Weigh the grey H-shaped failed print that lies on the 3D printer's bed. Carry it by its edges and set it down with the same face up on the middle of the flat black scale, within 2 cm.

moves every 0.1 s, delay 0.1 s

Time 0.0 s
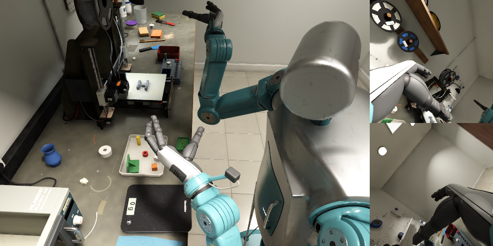C542 R514580483432483571572500569096t515488623i521606624m504606625e529660444 L497608364506485599597525497096t515512623i521394624m504394625e540680278

hold
Rm500498500
Ri498500500m500481499
Ri496500500m500456485
Ri495500500m501444462
Ri496500500m502457456
Rm502480467
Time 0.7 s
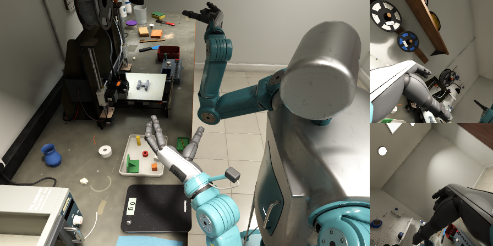C542 R514580483432483571572500569077t515488623i517605624m505554602e529660444 L497608364506485599597525498096t515512623i521394624m504394625e540680278

hold
Rm501498493
Ri499497501m500500495
R497504502500499499500t500506501i500490501
R491510504499497496500t500511501i500491501
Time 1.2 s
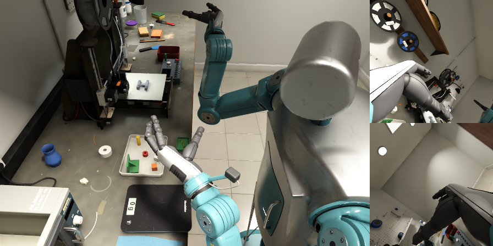C542 R514580483432483571572500569071t515488623i515604624m506544575e529660444 L497608364506485599597525498096t515512623i521394624m504394625e540680278

R484518507498495493500t500508501i500493500
R479525510497493491500t500506500i500497500
R474532513497491488500i500496501e521518501
R471537514496490486500t500507501i500492501m500500498e524519503
R470541516496489485500t500502500i500499500m500499500
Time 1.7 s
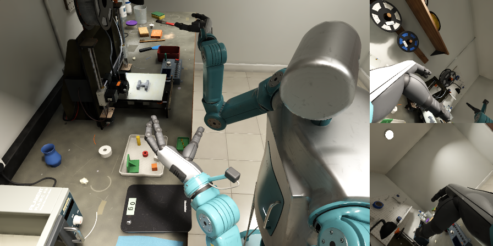C542 R503593488422498563563492578055t515499624i515593626m506544574e536667444 L497608364506485599597525497096t515512623i521394624m504394625e540680278

R471542516495489485500
R473543515495490484500m500500501
R474544515494490484500i500502500e518508505
R475544515494490485500e516506507
R477543516493490485500e513503507
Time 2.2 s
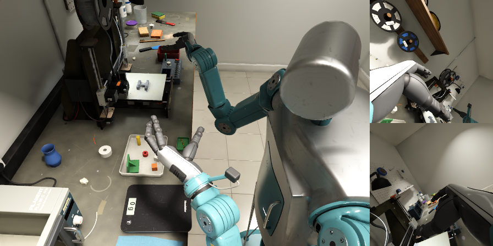C542 R488617496415527545543485589053t515501624i515593625m506544574e548675444 L497608364506485599597525497096t515512623i521394624m504394625e540680278

R478543515493490485500e510501507
R480544514493491485500e508500508
R481544514492491485500e506498508
R481543513492490485500e503496509
R482541511492491486500e501495509
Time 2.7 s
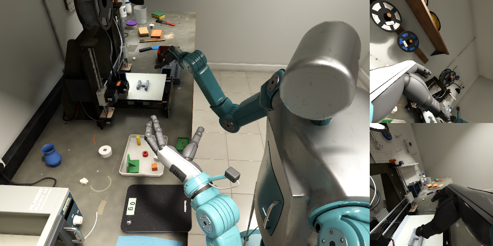C542 R477642504420555524522490597053t515501624i515593626m506544574e553675448 L497608364506485599597525498096t515512623i521394624m504394625e540680278

R483538510493492487500
R485531507494493489500
R488525505495494491500
R490518503496496494500
R493512502498498496500
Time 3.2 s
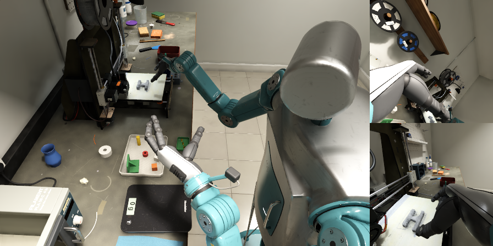C542 R469660507431572507508498600053t515501624i515593626m506544574e552672452 L497608364506485599597525498096t515512623i521394624m504394625e540680278

R496506501499499498500
R498502500
hold
hold
R500501500
R497505501
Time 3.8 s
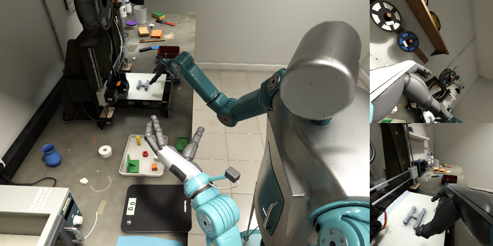C542 R468663507433574504506500600053t515501624i515593626m506544574e551671453 L497608364506485599597525497096t515512623i521394624m504394625e540680278

R493510502
R489514502
R488516502
R489516502
R491514501
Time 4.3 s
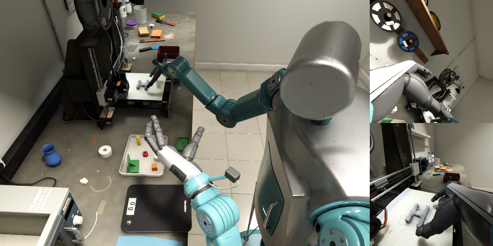C542 R463670508433574504506500600053t515501624i515593626m506544574e550672451 L497608364506485599597525498096t515512623i521394624m504394625e540680278

R493511500
R495507500
R497504500
hold
hold
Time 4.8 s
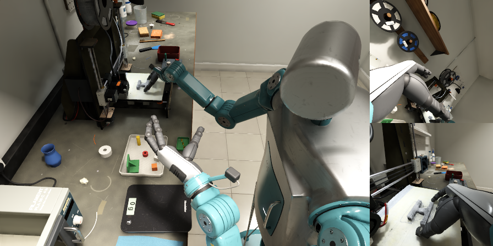C542 R460674509433574504506500600053t515501624i515593626m506544574e548672450 L497608364506485599597525497096t515512623i521394624m504394625e540680278

hold
Rt500506500i500495500
Rt500512500i500490500
Ri500489500
Rt500504500i500497500m500500499
Rt500507500i500494500m500500497
hold
R500496500t500508500i500492500m500500497
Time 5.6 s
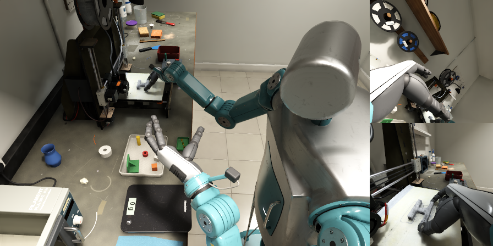C542 R460674509433574504506500600041t515509624i515586626m506544573e548672450 L497608364506485599597525497096t515512623i521394624m504394625e540680278

R501490500t500508500m500500497
R503483496i501492500m500500497
R505478490500499500500m500500497
R507478479m500500497e501501499
R508483466500498500500e503506493
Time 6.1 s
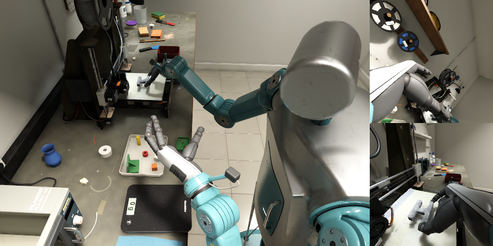C542 R462666506433574504506500600040t515510625i515586626m506544568e547671451 L497608364506485599597525497096t515512623i521394624m504394625e540680278

R507489455500497499500m500500497e503510487
R506493449500496499500
R506496448500496499500m500500497
R506498448499495499500
R505499447499494498500
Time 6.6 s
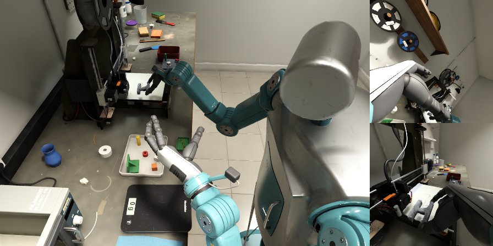C542 R465661480433575500500499600040t515510625i515586626m506544564e549676443 L497608364506485599597525497096t515512623i521394624m504394625e540680278

R505501447500493498500t501508500m500501499e504508484
R506502447500492499500e506508485
R506502448500491499500
R506503448500490499500
R506503448500489499500e506505492
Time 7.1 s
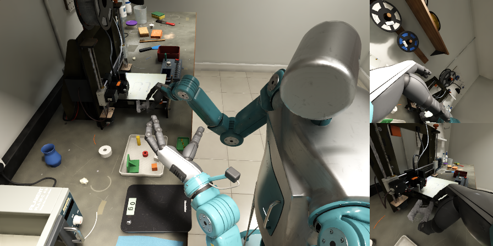C542 R468662452436576491486499599041t515510625i515586626m506545563e550680434 L497608364506485599597525497096t515512623i521394624m504394625e540680278

R507504449499488499500e507503500
R508505450499487499500e506504496
R508505449500487500500e506504494
R508505449500486500500e505502499
R509506450499485500500e505502498
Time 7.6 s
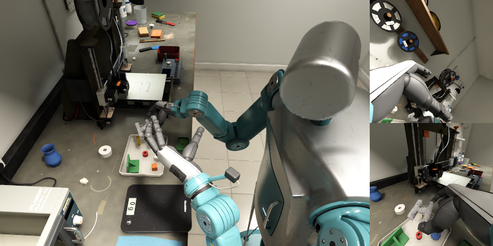C542 R471664423440576477464499593041t515510625i515586626m506545563e554683430 L497608364506485599597525497096t515512623i521394624m504394625e540680278

R509507450499485500500e506505492
R509508449499485501500e505503496
R510509450499485501500e504501502
R511511452499485501500e505502499
R512512451499485501500e507504492
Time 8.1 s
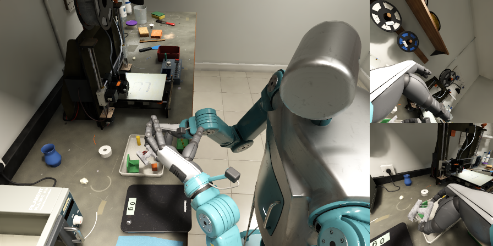C542 R476668395447575461440499580041t515510625i515586626m506545563e556684428 L498608364506485599597525497096t515512623i521394624m504394625e540680278

R512514452499485500500e505502497
R512517455499486500500e502500503
R511521462499488500500e505501503
R509524469499490500500e510503501
R507524478499493500500e516505499
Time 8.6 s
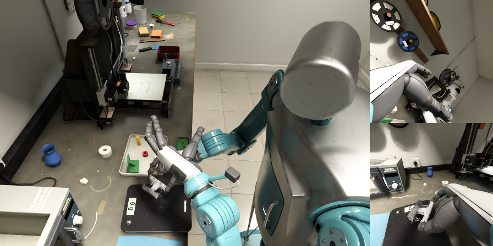C542 R483678371458575449422500563041t515510625i515586626m506545563e559685427 L497608364506485599597525497096t515512623i521394624m504394625e540680278

R505524488499496500500e518505499
R502521494
R500515498500499500500
R500509500
hold
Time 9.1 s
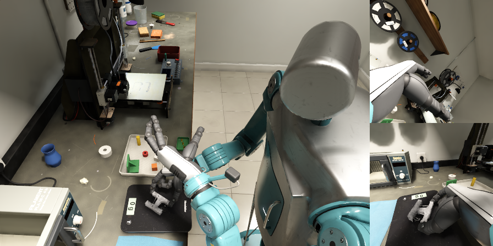C542 R484688366461574446419500558041t515510625i515586626m506545563e566687427 L497608364506485599597525497096t515512623i521394624m504394625e540680278

hold
hold
R500501500
R500502500
R500504500
R500504500
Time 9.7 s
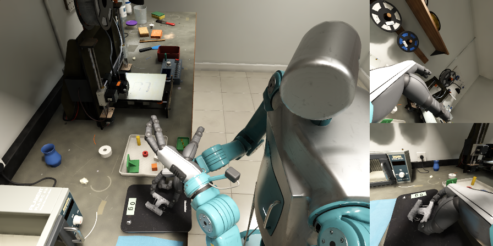C542 R484689366461574446419500558041t515510625i515586626m506545563e566687427 L497608364506485599597525497096t515512623i521394624m504394625e540680278

R500504500
R500504500
R500503500
hold
R500500500
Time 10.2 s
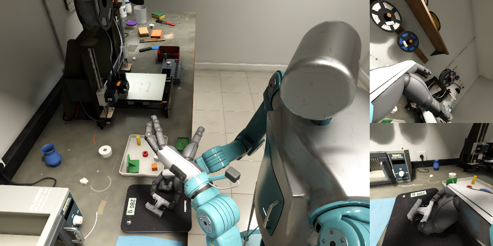C542 R484691366461574446419500558041t516510625i516586626m506545563e567687428 L498608364506485599597525497096t515512623i521394624m504394625e540680278

hold
hold
hold
hold
hold
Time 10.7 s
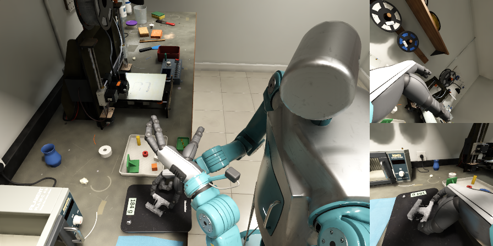C542 R485691366461574446419500558041t516510625i516586626m506545563e567687428 L497608364506485599597525497096t515512623i521394624m504394625e540680278

Rt500504500i500496500
Rt500501500i500499500
Rt500499500i500501500
Rt500498500i500502500
Rt500498500i500502500
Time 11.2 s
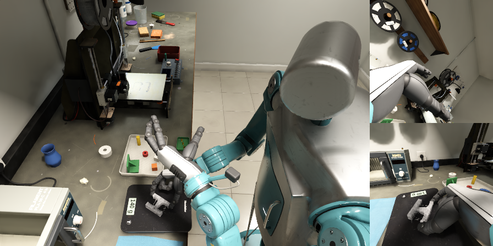C542 R485691366461574446419500558043t516508625i516587626m506545563e567687427 L497608364506485599597525497096t515512623i521394624m504394625e540680278

Rt500498500i500502500
R500497500t500495500i500505500m500500501
R500492501t499489500i500510500m500499505
R499485502i500508500m500500506
R498477503m500500506
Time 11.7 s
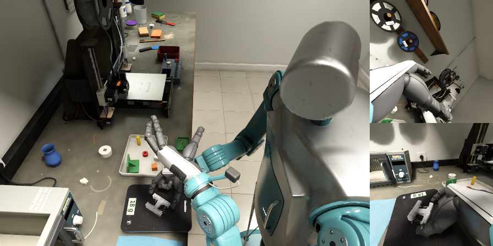C542 R484688366461574446419500558055t516500625i515595626m506544566e567687427 L497608364506485599597525497096t515512623i521394624m504394625e540680278

R496470508500497500500m500500506
R491464516500491500500m500499505e476490516
R489465520500488500500m500499504e473486524
R490470520500489500500e477486523
R492478516500491500500
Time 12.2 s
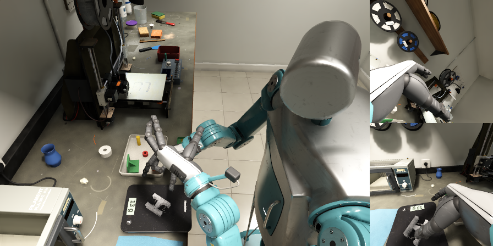C542 R481672373468574441412500548059t515496625i516598626m506543574e557683432 L497608364506485599597525497096t515512623i521394624m504394625e540680278

R493485512500494500500
R495490508500496500500
hold
hold
hold
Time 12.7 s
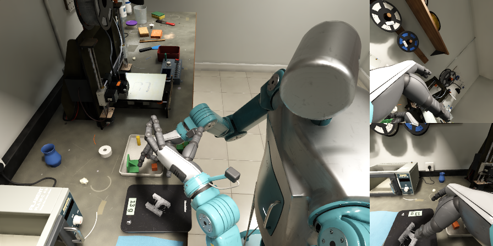C542 R479665378473574439408500540059t515496625i516598626m506543574e551679438 L497608364506485599597525497096t515512623i521394624m504394625e540680278

hold
hold
hold
hold
hold
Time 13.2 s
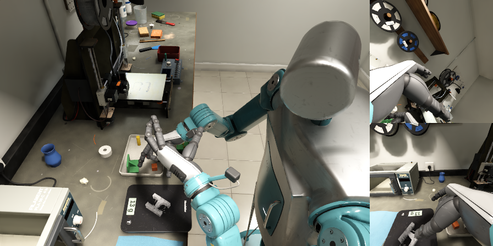C542 R479666377473574439408500540059t515496625i516598626m506543574e551679438 L497608364506485599597525497096t515512623i521394624m504394625e540680278

hold
